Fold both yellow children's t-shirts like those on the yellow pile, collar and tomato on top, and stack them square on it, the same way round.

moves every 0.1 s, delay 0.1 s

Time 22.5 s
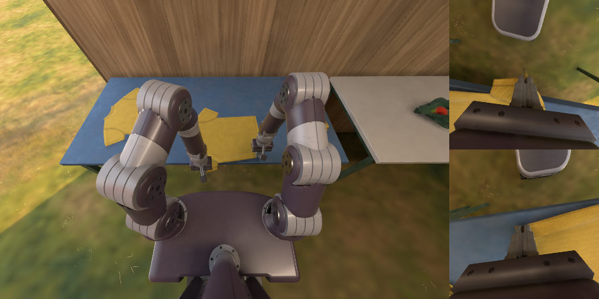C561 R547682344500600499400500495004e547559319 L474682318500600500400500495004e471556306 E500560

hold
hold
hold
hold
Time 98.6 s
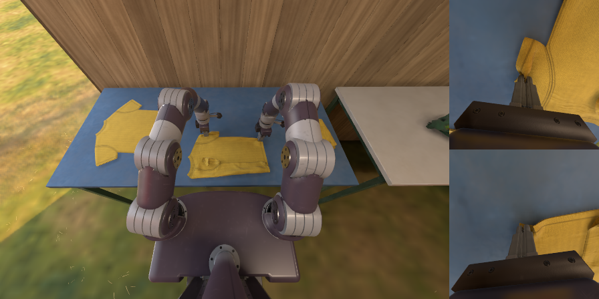C561 R554682372500600499510499401002e552572328 L472686381500600500511500401004e466580332 E500560

L499503497500500500490
hold
L500502497
hold
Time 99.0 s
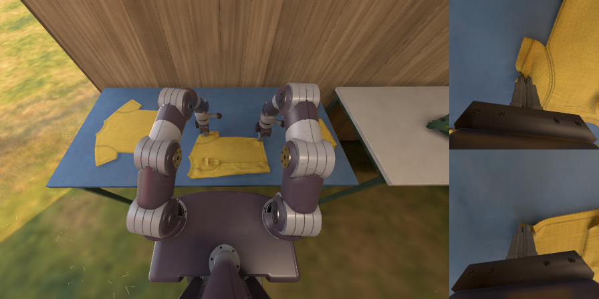C561 R554682372500600499510499401002e552572328 L472686381500600500511500401004e466580332 E500560

hold
R500496499501499500500 L499497497
R500492499 L499492497499500499500
R500491498 L499488498
R500493497 L500486497
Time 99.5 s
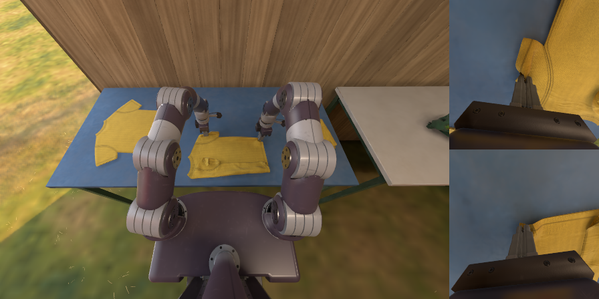C561 R554680372500600500511500401002e552570326 L472683380501600499511499401004e465577331 E500560

R500494497 L500485497
R500494496 L500484496
R500494495 L500483494
R500494495 L500483493
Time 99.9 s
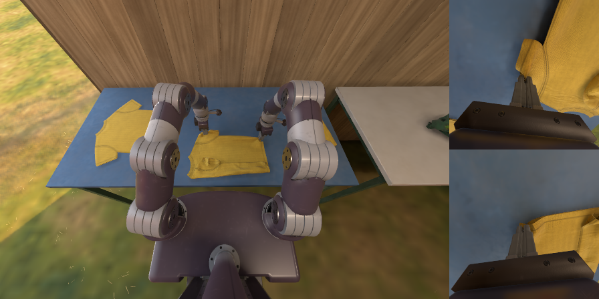C561 R554678370500600500511500401002e552568325 L472677378501600499511499401004e465572328 E500560

R500494495 L500483491
R500494494501500500500 L500483490
R500494494502500500500 L500484488
R501494493503500500500 L501484487
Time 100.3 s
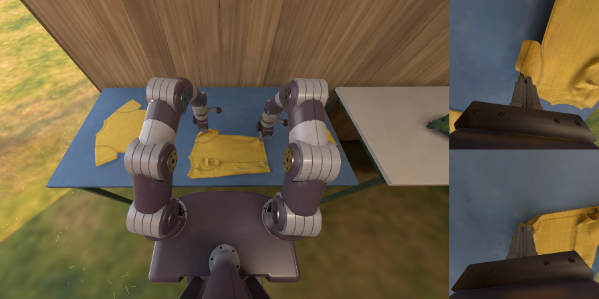C561 R554676368500600501511501401002e552565323 L472670374501600499511499401004e465565324 E500560

R501494493504500500500 L501485485500500500500
R500495492504500500500 L501486483501500500500
R500496492505500500500 L501487482502500500500
R501496492505500500500 L501488481502500501500
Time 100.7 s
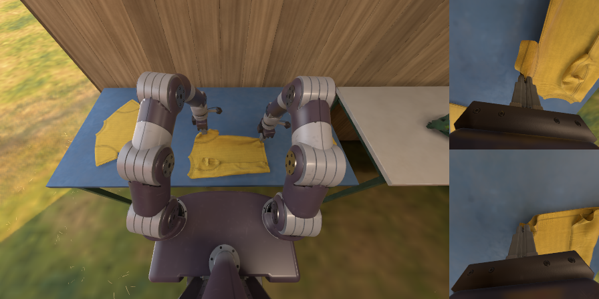C561 R554674365500600508511508401002e552561319 L473664368501600502511502401004e465558318 E500560

R501497491505500501500 L501490479502500501500
R500498491505500501500 L501492479503500500500
R500500491505500500500 L501494478503500500500
R500500492505500500500 L501496477503500500500
